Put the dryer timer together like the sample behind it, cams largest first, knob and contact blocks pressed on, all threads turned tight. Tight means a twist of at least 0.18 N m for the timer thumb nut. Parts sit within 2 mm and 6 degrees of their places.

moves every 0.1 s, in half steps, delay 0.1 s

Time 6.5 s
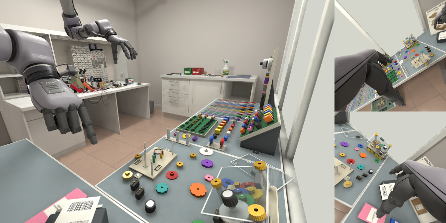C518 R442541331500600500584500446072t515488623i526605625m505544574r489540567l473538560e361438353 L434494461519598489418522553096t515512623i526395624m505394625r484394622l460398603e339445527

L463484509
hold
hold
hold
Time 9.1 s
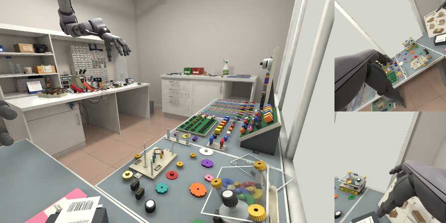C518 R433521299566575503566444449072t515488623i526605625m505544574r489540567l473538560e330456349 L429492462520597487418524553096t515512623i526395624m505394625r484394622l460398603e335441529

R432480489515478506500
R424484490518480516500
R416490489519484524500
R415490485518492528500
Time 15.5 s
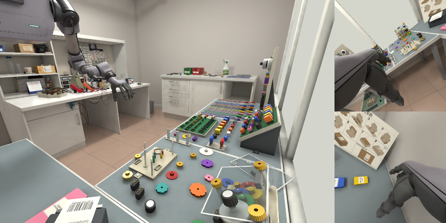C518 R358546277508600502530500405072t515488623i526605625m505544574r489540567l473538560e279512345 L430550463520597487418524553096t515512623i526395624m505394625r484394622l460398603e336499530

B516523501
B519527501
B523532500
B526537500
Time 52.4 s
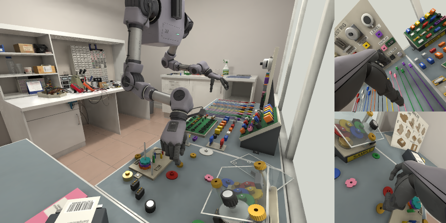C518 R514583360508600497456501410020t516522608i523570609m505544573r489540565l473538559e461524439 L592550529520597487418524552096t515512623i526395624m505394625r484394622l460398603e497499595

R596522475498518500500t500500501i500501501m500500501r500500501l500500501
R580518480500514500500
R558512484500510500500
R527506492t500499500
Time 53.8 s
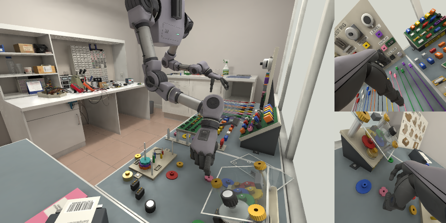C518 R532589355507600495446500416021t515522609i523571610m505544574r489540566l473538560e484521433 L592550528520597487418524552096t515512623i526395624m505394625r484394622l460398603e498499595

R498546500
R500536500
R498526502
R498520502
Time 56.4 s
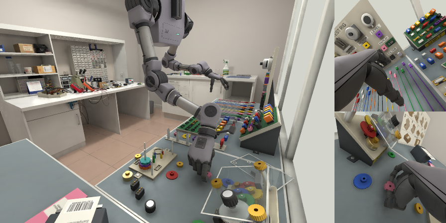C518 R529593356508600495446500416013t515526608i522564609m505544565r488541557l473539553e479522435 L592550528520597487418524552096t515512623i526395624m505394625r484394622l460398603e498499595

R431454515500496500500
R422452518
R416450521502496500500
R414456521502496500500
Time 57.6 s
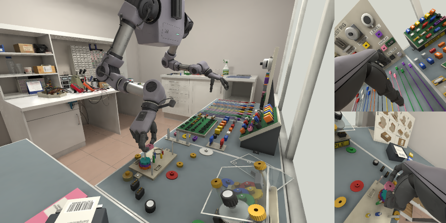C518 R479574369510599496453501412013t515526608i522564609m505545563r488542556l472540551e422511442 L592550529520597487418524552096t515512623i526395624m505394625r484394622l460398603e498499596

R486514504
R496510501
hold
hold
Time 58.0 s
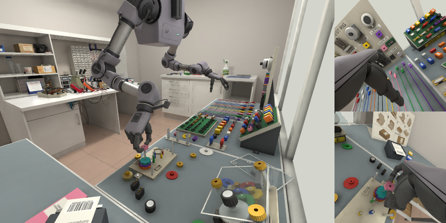C518 R475576370510599497454502411013t515526608i522564609m505545563r488542556l472540551e418509442 L592550529520597487418524552096t515512623i526395624m505394625r484394622l460398603e498499595

R500500500
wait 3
R500502500
R500504500
R500506500
R500506500
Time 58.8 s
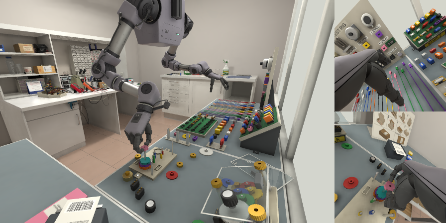C518 R475577370509600497454502411013t515526608i522564609m505545563r488542556l472540551e418509442 L592550529520597487418524552096t515512623i526395624m505394625r484394622l460398603e498499595

R500508500
R500510500
R500510500
hold
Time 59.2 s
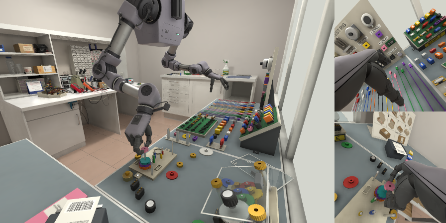C518 R475579370509600497454502411013t515526608i522564609m505545563r488542556l472540551e419510443 L592550529520597487418524552096t515512623i526395624m505394625r484394622l460398603e498499595

hold
R500510500
R500522500
R500532500
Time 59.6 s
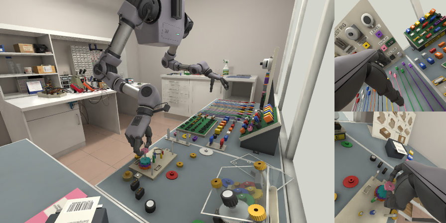C518 R475580370509599497454502411013t515526608i522564609m505545563r488542556l472540551e420511443 L592550528520597487418524552096t515512623i526395624m505394625r484394622l460398603e498499595

R500532500498500498500
R500528500t502505498m500500499r500501500
R500522500t502504499i500496499
R500512500t501501500i500499500m500501500
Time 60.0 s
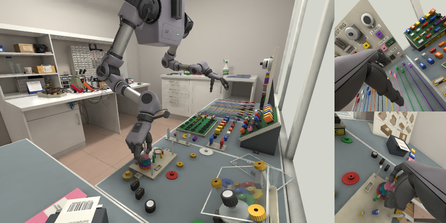C518 R475587370510599496454501411013t515526608i522564609m505545563r488543556l472540551e423512445 L592550529520597487418524552096t515512623i526395624m505394625r484394622l460398603e498499595

Rt499500500i500500499m500500501r500499500
R500500500t499499500i500500499
Rt499499500i500501500
Rt500498500i500501500
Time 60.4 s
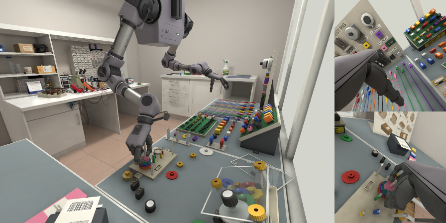C518 R475588370510599496454501411015t514526608i523566609m505545563r488542556l472540551e423513445 L592550529520597487418524552096t515512623i526395624m505394625r484394622l460398603e498499595

Rt500496500i500503500
Rt501495500i501506500m500499503r500499503l500499502
Rt501497500i501505500m500499506r500499505l500499504
Ri500503500m500500506r500500507l500499504
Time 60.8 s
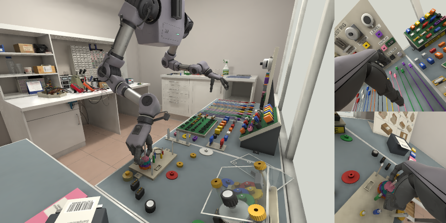C518 R475588370510599496454501411021t515521608i523570609m505544565r488541557l472539552e423513445 L592550529520597487418524552096t515512623i526395624m505394625r484394622l460398603e498499595

Rm500500506r500499506l500499505
Rt500501500m500500505r500499505l500499504
Rl500499504
Rr500500502
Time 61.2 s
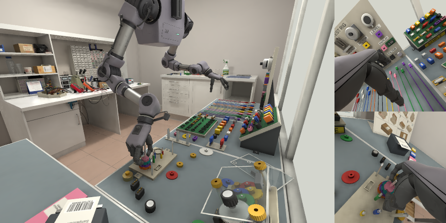C518 R475588370510599496454501411022t515521608i523572609m505544572r489540564l473538557e423513445 L592550529520597487418524552096t515512623i526395624m505394625r484394622l460398603e498499595

Rm500500501
R500498500
R500482500
R500466500
R500450500
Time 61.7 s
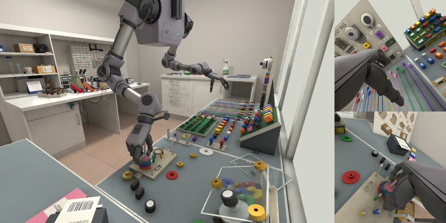C518 R475585370510599496454501411021t515521608i523572609m505544574r489540566l473538559e421511444 L592550529520597487418524552096t515512623i526395624m505394625r484394622l460398603e498499595

R500442500
R500450500
R500466500
R500480500
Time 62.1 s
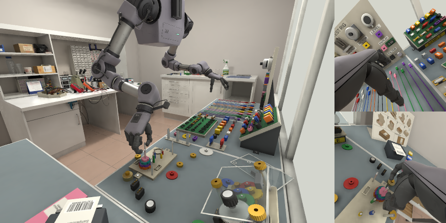C518 R475575370510599496454501411021t515521608i523572609m505544574r489540566l473538559e417508442 L592550528520597487418524552096t515512623i526395624m505394625r484394622l460398603e498499595

hold
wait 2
Rt500499501i500501502
Rt500495508i500508510
Rt500483515i502520516
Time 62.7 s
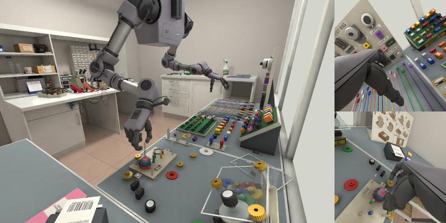C518 R475573370510599496454501411022t515521609i523573611m505544574r489540566l473538559e416508441 L592550529520597487418524552096t515512623i526395624m505394625r484394622l460398603e498499595

Rt500472514i502526513
Rt500474507i502521505
Ri501513499
Rt500492499
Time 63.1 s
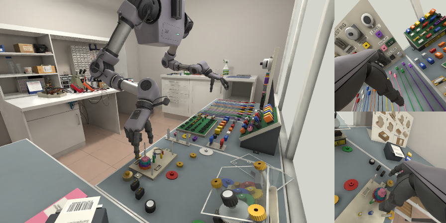C518 R475573370510599496454501411061t515496625i525599626m505544574r489540566l473538559e416508441 L592550529520597487418524552096t515512623i526395624m505394625r484394622l460398603e498499595

Rt500496499
hold
hold
R498500484503506506500t500509501i499493501
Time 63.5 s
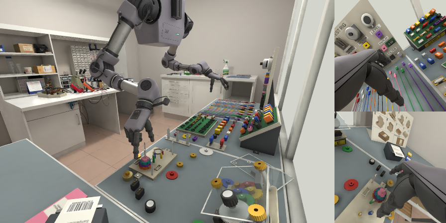C518 R475573370510599496454501411072t515487623i526605624m505544574r489540566l473538559e416508441 L592550529520597487418524552096t515512623i526395624m505394625r484394622l460398603e498499595

R496498466506512511500t500513501i499489501
R497496448508516517500t500515501i499487501
R494498438511520521500t500512500i499489500
R493498434511520523500t500511500i499489500
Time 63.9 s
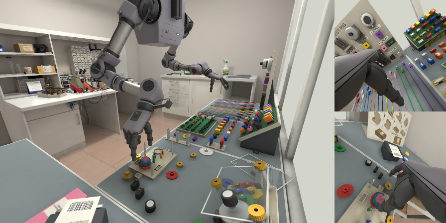C518 R474573362501600500445501416052t515501624i525592626m505544574r489540566l473538559e424511430 L592550529520597487418524552096t515512623i526395624m505394625r484394622l460398603e498499595

R493498434511520523500t500511500i499489500
R495502444509520521500t500512500i499489500
R495508458506516517500t500512500i499489500
R497514474504510512500t500509500i499489500
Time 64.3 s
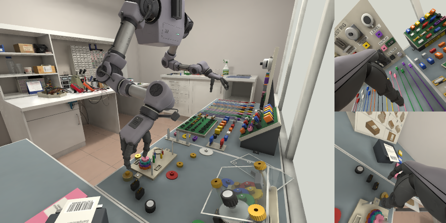C518 R472573349486599509433497425032t515515624i523579626m505544574r489540566l473538559e437514419 L592550528520597487418524552096t515512623i526395624m505394625r484394622l460398603e498499595

R498518484503504506500t500507500i499495500
R499528492t500501500i500496500
R499534496t500502500
R500524498i499495499
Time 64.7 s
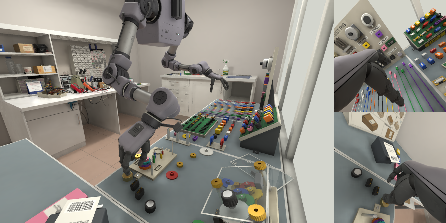C518 R471578346482598512431496427020t515522624i523571626m505544574r489540566l473538559e442515418 L592550528520597487418524552096t515512623i526395624m505394625r484394622l460398603e498499595

Rt501500500i500499500
Rt500501500
hold
R500500502i500501500
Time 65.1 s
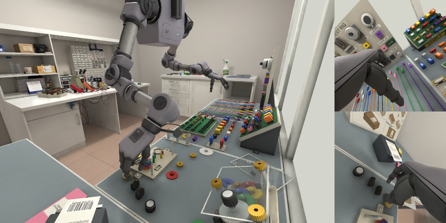C518 R471580346482598511431496427018t515523624i522569626m505544574r489540566l473538559e443515418 L592550529520597487418524552096t515512623i526395624m505394625r484394622l460398603e498499595

hold
hold
R498518498
R498536498
R498540498
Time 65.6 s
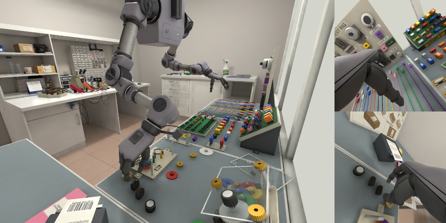C518 R471584346482598512431496427018t515523624i522569626m505544574r489540566l473538559e444516419 L592550528520597487418524552096t515512623i526395624m505394625r484394622l460398603e498499595

R498534498498498500500
R498528498
R500524500
R500514502
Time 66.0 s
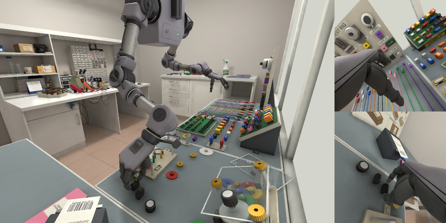C518 R470590345482598511432495427018t515523624i522569626m505544574r489540566l473538559e448517420 L592550529520597487418524552096t515512623i526395624m505394625r484394622l460398603e498499595

hold
R500500500
Rt500502500i500499500
Rt500505500i500495500
hold
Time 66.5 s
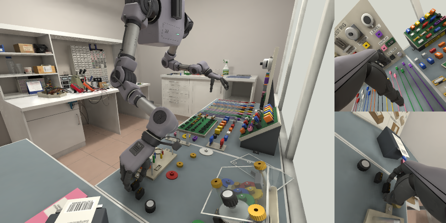C518 R471591346482598511432495427017t515524624i522569626m505544574r489540566l473538559e448518420 L592550529520597487418524552096t515512623i526395624m505394625r484394622l460398603e498499595

Rt500504500i500495500
Rt500503499i500497499
Rt501511497i499490497m500500498r500500498l500500498
Rt502518495i499483494m500500497r500500497
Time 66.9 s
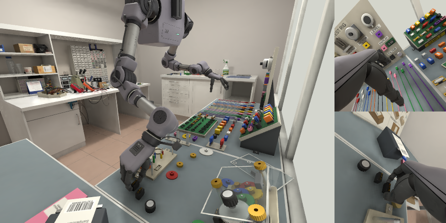C518 R471591346482598511432495427013t515527624i522566626m505544574r489540566l473538559e448518420 L592550529520597487418524552096t515512623i526395624m505394625r484394622l460398603e498499595

Rt502519494i498481493m500500497l500500497
Rt503519494m500500497r500500497
Ri499481493m500500497r500500497l500500498
Rm500500497l500500498
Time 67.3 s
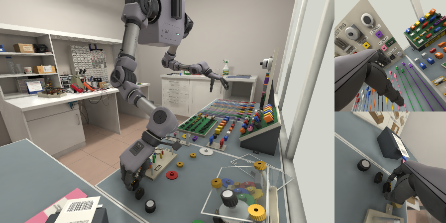C518 R471591346482598511432495427011t513529624i522565625m505544570r489540562l473538556e448518420 L592550529520597487418524552096t515512623i526395624m505394625r484394622l460398603e498499595

Rm500500497r500500497l500500498
hold
R500498500t505518495m500500497r500501497l500501498
R500484500
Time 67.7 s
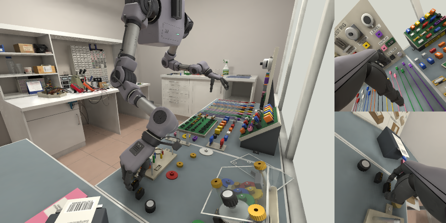C518 R471591346482598511432495427011t513529624i522565625m505544567r489540559l473538554e448518420 L592550529520597487418524552096t515512623i526395624m505394625r484394622l460398603e498499595

R498470502m500500497r500501498l500501498
R498458512
R495450527
R493450541t504519494m500501499r500501499l500501499
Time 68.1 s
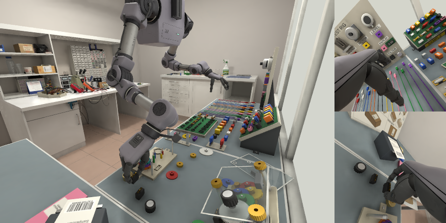C518 R470582348482598510432495427011t514528624i522565625m505544564r488541557l473539552e442516421 L592550528520597487418524552096t515512623i526395624m505394625r484394622l460398603e498499595

R493452553502502500500
R492462560
R492472564500502500500
R491492568
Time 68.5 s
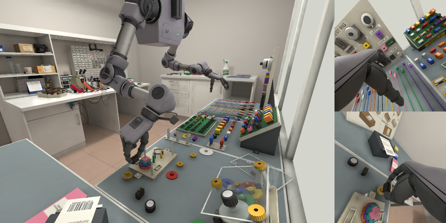C518 R469574359482598511432496427011t514529624i522565625m505545563r488542556l472540551e434515425 L592550528520597487418524552096t515512623i526395624m505394625r484394622l460398603e498499595

R492508566
R494518559
R494526547
R496538529500502500500
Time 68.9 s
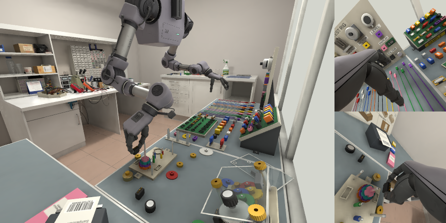C518 R467577373482598510431495428011t514529624i522565625m505545563r488542556l472540551e431516439 L592550529520597487418524552096t515512623i526395624m505394625r484394622l460398603e498499595

R498544516
R501540506
R500532502
R500518500
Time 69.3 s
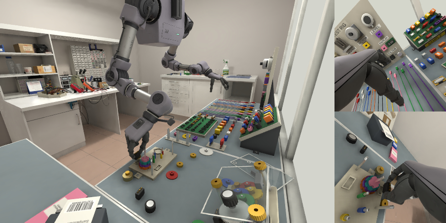C518 R467585376482598511431495428011t514529624i522565625m505545563r488542556l472540551e434518443 L592550529520597487418524552096t515512623i526395624m505394625r484394622l460398603e498499595

hold
hold
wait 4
R500502500500502502500
R502504500500506502500
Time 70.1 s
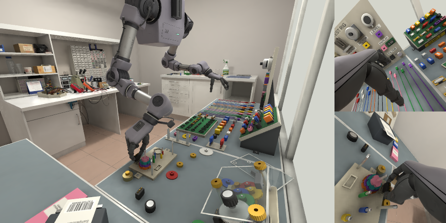C518 R467586376482598511430495428011t514529624i522565625m505545563r488542556l472540551e435518443 L592550529520597487418524552096t515512623i526395624m505394625r484394622l460398603e498499595

R504506501498506502500
R502508502
R500510500
R500510498
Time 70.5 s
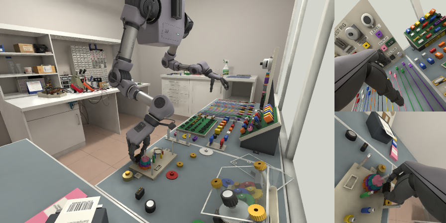C518 R467587376481598511428494431011t514529624i522565625m505545563r488542556l472540551e437519443 L592550529520597487418524552096t515512623i526395624m505394625r484394622l460398603e498499595

R500510500
R500508500
hold
Rt506519494i498481493r500501500l500501499
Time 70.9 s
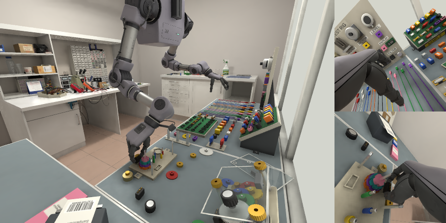C518 R467588376481598510428494431011t514528624i522565625m505545563r488543556l472540551e438519443 L592550529520597487418524552096t515512623i526395624m505394625r484394622l460398603e498499595

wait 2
R500504502
R500500502500502500500i498482494
R502500500t502509498i499491498
Rt499500500i500499500
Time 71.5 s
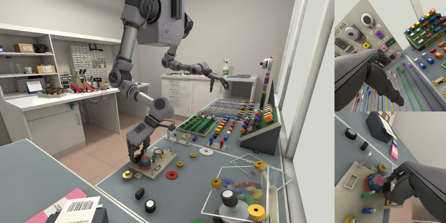C518 R467588376481598510428493431012t515528624i522565625m505545563r488543556l472541550e437519443 L592550528520597487418524552096t515512623i526395624m505394625r484394622l460398603e498499595

Rt499499500i500500499
Rt500499500
Rt501499500i500501500
Rt501499500i500501500
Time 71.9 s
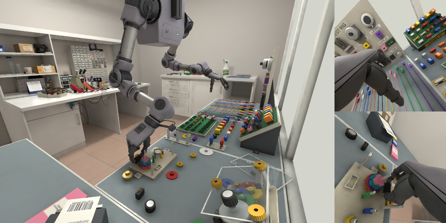C518 R467588376481598510428494431015t513526624i522567625m505545563r488543556l472541550e438519443 L592550529520597487418524552096t515512623i526395624m505394625r484394622l460398603e498499595

Rt501498500i500501500
hold
Rt500499500
Rt500499500m500499505r500498504l500498504
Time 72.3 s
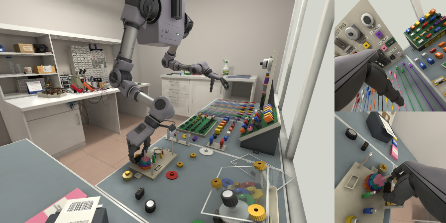C518 R467588376481598510428494431017t514525624i522568625m505545563r488543556l472541550e438519443 L592550529520597487418524552096t515512623i526395624m505394625r484394622l460398603e498499595

Ri500501500m500498507r500499505l501497505
R500486500t501499500m500498508r500499505l501498506
R500462500m500500506r500499505l500499505
R498454500i500501501m500501504r500499505l500500504
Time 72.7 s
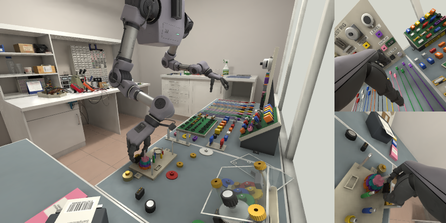C518 R467585376481598510428494431017t515524624i522569625m505543571r488542562l473538557e436518442 L592550529520597487418524552096t515512623i526395624m505394625r484394622l460398603e498499595

R498464500500498500500m500501503r500499504
R500476500500490498500
R500480500499480494500r500499501
R498482500499476494500
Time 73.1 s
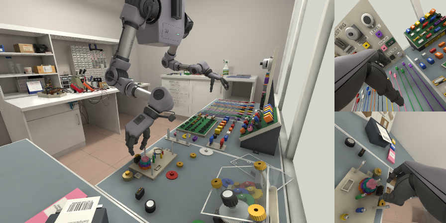C518 R467579376482598509431494428018t515524624i522569626m505544574r489541565l473538559e433517442 L592550529520597487418524552096t515512623i526395624m505394625r484394622l460398603e498499595

R496486499497478494500
R500488498497478492500
R500488500499476492500i500498500
R498490500499474492500t500503501i500495500
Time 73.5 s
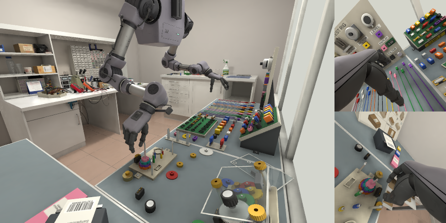C518 R467575375486599505447497415018t515524624i522569626m505544574r489540566l473538559e423513444 L592550529520597487418524552096t515512623i526395624m505394625r484394622l460398603e498499595

R496496499497470490500t500504501i500494500
R496506499497466490500t500504500i500494499
R496518499499466490500t500506500i500494500
R498526498500466488500t500506500i500494500
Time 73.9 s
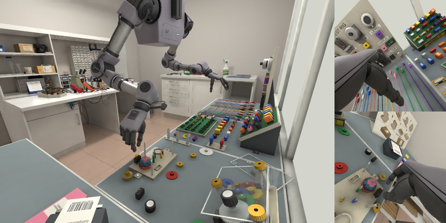C518 R467577375492600501468498405010t515528625i522562625m505544574r489540566l473538559e414506445 L592550529520597487418524552096t515512623i526395624m505394625r484394622l460398603e498499595

R498530498500466488500
R498528498501470490500t500505500i500495500
R498520498501478494500t500502499i500498499
R498512498499486496500t500507498i499493498m500500499r500500499
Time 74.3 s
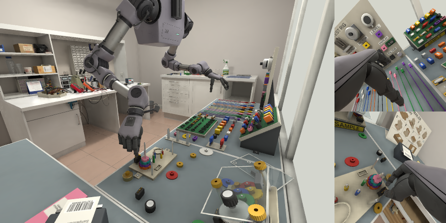C518 R466582375499600500488500401002t515534625i521557626m505544574r489540566l473538559e409502444 L592550529520597487418524552096t515512623i526395624m505394625r484394622l460398603e498499595

R500506500t500502500i500499500m500499500r500500501
Rt500503499i500497499r500501500
Rt501509497i499491496m500500498r500501498l500500498
Rt500500501i500502500m500501500r500501500l500500501
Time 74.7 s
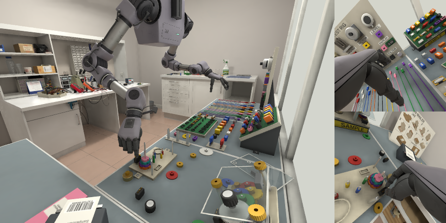C518 R466583374500600500492500400000t515539623i521551624m505543574r489541565l473538559e408501444 L592550529520597487418524552096t515512623i526395624m505394625r484394622l460398603e498499595

R500506500r500499501l500500501
R500518500t500497501
R500524500t500499500i500502501m500500501
R500526500
